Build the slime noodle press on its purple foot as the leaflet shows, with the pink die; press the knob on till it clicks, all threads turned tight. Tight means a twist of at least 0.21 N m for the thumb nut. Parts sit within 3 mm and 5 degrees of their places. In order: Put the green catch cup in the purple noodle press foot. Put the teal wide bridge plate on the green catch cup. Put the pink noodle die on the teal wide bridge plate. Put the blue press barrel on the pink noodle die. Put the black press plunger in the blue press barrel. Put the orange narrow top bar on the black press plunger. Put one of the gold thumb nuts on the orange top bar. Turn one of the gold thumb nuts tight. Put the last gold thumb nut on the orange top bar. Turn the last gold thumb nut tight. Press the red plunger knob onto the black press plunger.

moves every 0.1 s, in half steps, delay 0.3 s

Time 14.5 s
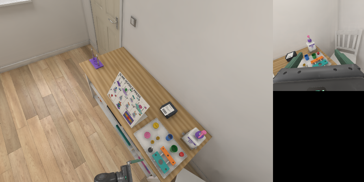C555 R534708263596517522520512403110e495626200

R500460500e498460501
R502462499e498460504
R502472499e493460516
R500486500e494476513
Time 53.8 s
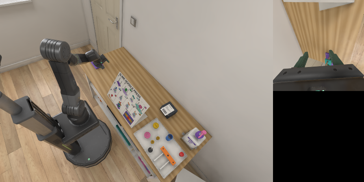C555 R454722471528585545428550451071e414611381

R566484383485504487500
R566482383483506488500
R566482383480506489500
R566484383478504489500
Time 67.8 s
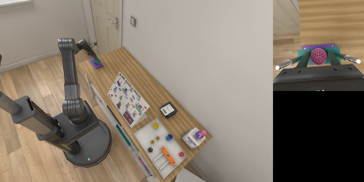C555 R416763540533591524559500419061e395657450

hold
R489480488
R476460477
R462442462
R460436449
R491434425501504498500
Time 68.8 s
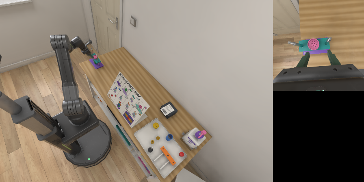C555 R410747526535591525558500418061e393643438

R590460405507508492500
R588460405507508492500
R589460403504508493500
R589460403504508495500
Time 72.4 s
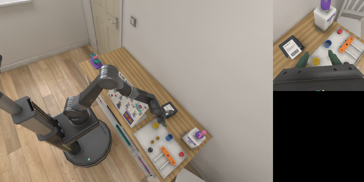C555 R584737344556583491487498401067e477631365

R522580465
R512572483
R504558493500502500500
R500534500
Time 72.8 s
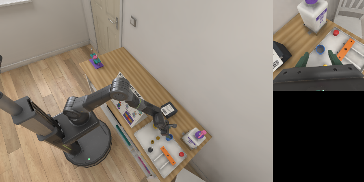C555 R594755330557581490483500401067e492646357

hold
hold
hold
hold
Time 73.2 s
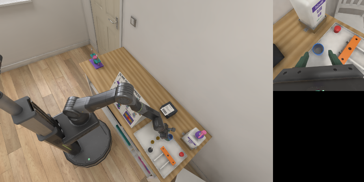C555 R595766328557582490482500402067e498654355

hold
R495498503
hold
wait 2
R509512499499500497500
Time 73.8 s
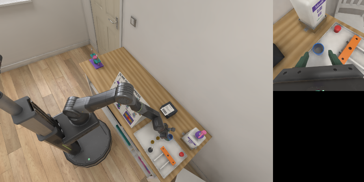C555 R595766328557582490482500402067e498654355

R520528496
R527538494
R527536494
R520530496
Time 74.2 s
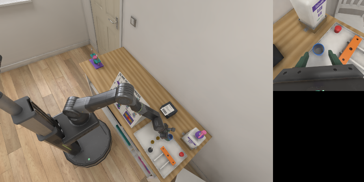C555 R596768328558581489482500402067e499655355

R514520496
R507510498
hold
hold
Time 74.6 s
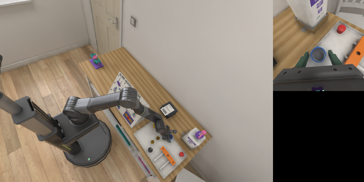C555 R602776327558581489482500402067e505663354

R497496501501500498468
hold
R498498499500500500500
hold
hold
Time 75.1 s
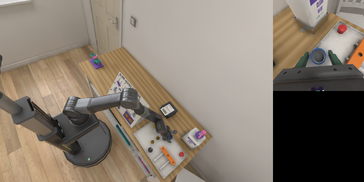C555 R603777327558581489482500402067e506665354

hold
R497494501
R497476501
R497456501
R496446501
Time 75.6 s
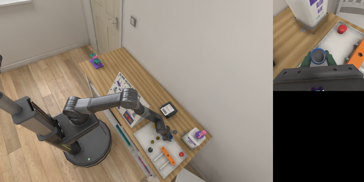C555 R603777327558581489482500402045e505665354

R496448501
R497468501
hold
R498498499
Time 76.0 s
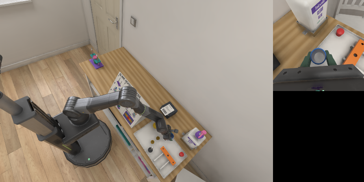C555 R603768327558581489482500402045e502659354

hold
R497492501
R497472503
R493446508
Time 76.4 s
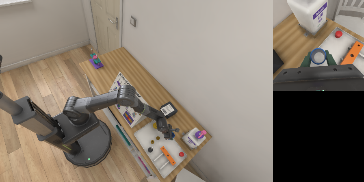C555 R603766327558581489482500402045e501658354

R479418527
R465402550499498502500
R449406574
R439422591499496502500
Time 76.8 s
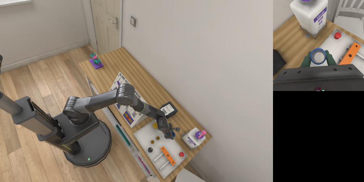C555 R602758328558581489482500402045e496651356

R434432600
R430434604501496503500
R430434605501496503500
R430434604501496503500
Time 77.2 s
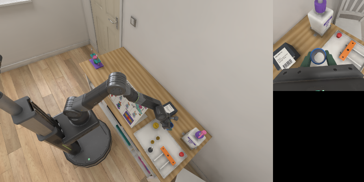C555 R591739345558581490484499401045e481635365

R430436604501496503500
R428436605501496503500
R427438607503496503500
R425442606503494503500
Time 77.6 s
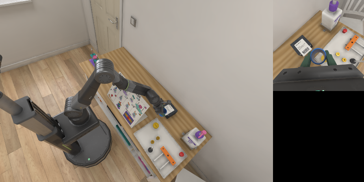C555 R578727365557582492486499401045e469626372

R422446605503494503500
R417450605503492503500
R415456605501492503500
R413462604501492503500
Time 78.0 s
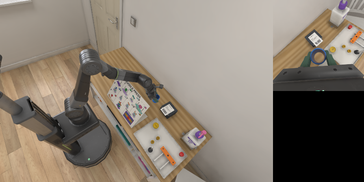C555 R561712391556583495490500400045e448617378

R411468606504490501500
R407474604504488501500
R403478603503488503500
R401484602503488503500
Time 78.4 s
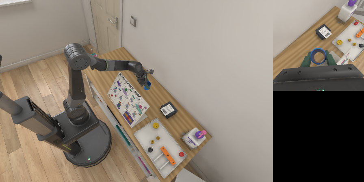C555 R545704411555583498495501400045e437614379

R400494600503486503500
R397502597503486503500
R396510594504484501500
R392518591502484501500
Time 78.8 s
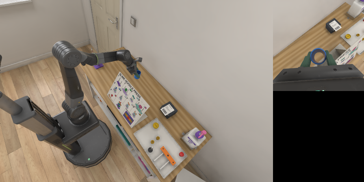C555 R521699436554584505505503400045e425612379

R391524589501484503500
R391530589501484503500
R390534586503484503500
R390536584501484503500
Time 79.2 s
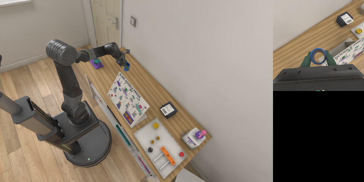C555 R501701454553584512514505401045e421611381

R391538582502482501500
R391540582502482501500
R390542580502484501500
R390544580500484500500
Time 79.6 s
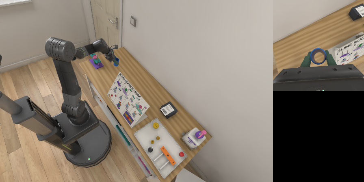C555 R478708473551584518525505403045e417613389

R390548578498484499500
R393550577498484499500
R392552574499486497500
R392552574497486497500
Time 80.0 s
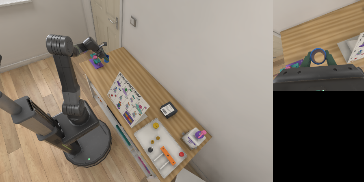C555 R454716490549584524537505407045e412617401

R392552574497484495500
R394552573499484496500
R398550574501486496500
R409550573501486498500
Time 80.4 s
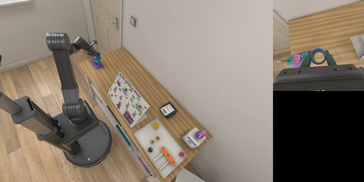C555 R431727507548583527547502412045e402625417

R444550570501488498500
R483546564503492499500
R519540557502494501500
R539534548
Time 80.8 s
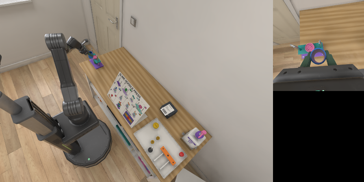C555 R407740525548582532557499418045e389640434

R546528538
R541522530
R524510516
R510502503
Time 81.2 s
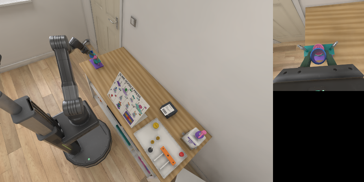C555 R410748536547581534559500420045e390647441

hold
hold
hold
hold
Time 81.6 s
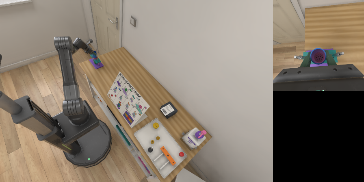C555 R416751540547581535560500420045e393651445

hold
R501498496
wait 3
R501500498
R501504498
R503508499
R501510498
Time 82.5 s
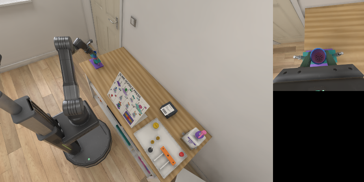C555 R416751540547581535560500420045e393651445

R501508498
R501508498
R501506498
R501498498
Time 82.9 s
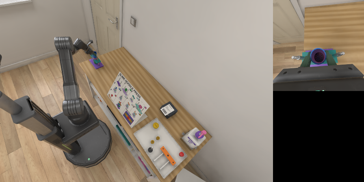C555 R416753540547581535559500420045e393652446

hold
hold
hold
hold
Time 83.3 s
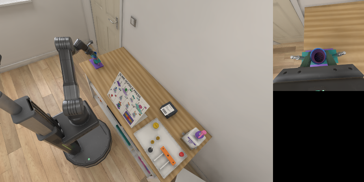C555 R416754540547581535559500420045e393652446

hold
R499498497500500500512
hold
hold
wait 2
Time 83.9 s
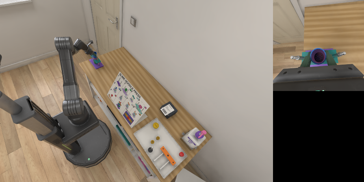C555 R416754540547581535560500420045e393652446

R501498496
hold
hold
R489480490
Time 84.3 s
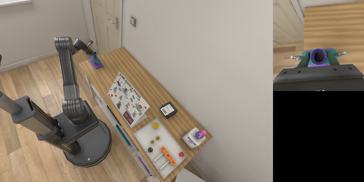C555 R416754540547581535560500420057e393652446

R477460480
R462444467
R459440451500502500497
R477446423499508504500
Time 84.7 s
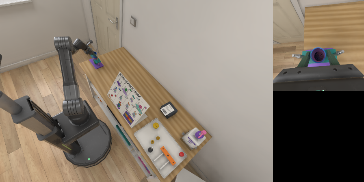C555 R414750538547581535560500420057e392649443

R506462397498514506500
R537478386499518508500
R557492384501520509496
R565498384501520509500
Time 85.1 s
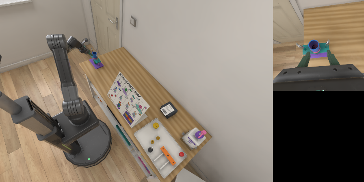C555 R409739523547582532555501417054e391637431

R565500384501520509500
R567500385501520511500
R566500387500520513496
R564500388500522513500
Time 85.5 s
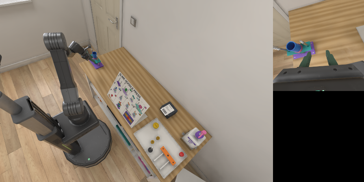C555 R422738498546585527542506410050e398625416

R564500388500522513500
R566500387499520510500
R568500388497520510496
R568502388496522507500
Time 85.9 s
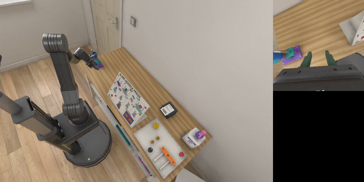C555 R436738473541589521527510404046e407617402

R568502388496524507500
R570500390494522504500
R571500391495522503497
R571502391495524503500
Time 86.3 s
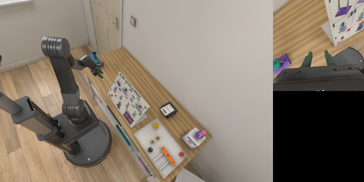C555 R451739449537592513510510401042e413612388

R571502391493524502500
R573502391491522501500
R575502392493522502500
R575504392493524502500
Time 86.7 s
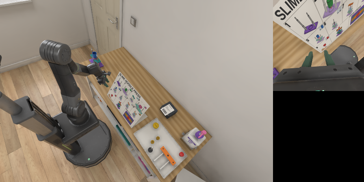C555 R466739425536593503493506400039e416611378

R575502394491524501497
R577502395491524501500
R578502395494524500500
R578504395494522500500
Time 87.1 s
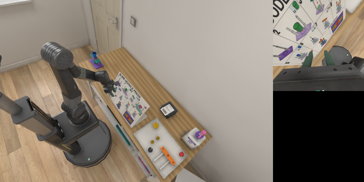C555 R480740404533594494478502402039e419610374

R578504395494522500500
R580502396492524498500
R582502396493522496500
R584504397492522491500
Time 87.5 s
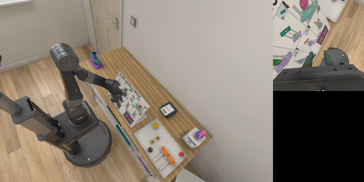C555 R496741381530594486462498408036e427611373

R584504397491522489497
R584504397492522487500
R586502398490522486500
R588502398490522484500
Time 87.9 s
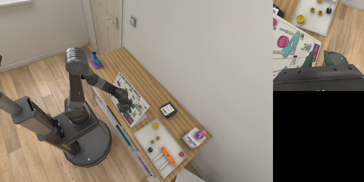C555 R515742356530592475445496417036e444615370

R588504398490520484500
R586504398490520486500
R585506401492520487497
R577514412493518489500
